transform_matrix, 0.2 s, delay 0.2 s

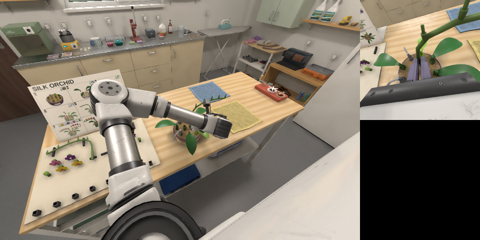R 641 -303 128, 84 0 -55, 0 -100 0, 7. Base. Camera 242 -36 607, 62 -31 -72, -45 -89 0
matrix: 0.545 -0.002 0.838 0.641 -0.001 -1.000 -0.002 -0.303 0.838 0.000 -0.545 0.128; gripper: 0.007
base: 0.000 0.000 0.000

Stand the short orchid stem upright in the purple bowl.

matrix: 0.545 -0.002 0.838 0.641 -0.001 -1.000 -0.002 -0.303 0.838 0.000 -0.545 0.119; gripper: 0.000
